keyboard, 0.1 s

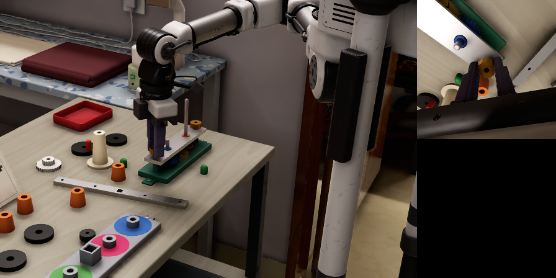R -85 645 1313, -1 100 0, 45 0 -89, 23. Base. Camera 716, 2 43 90, 100 -4 0

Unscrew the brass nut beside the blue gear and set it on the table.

> x23
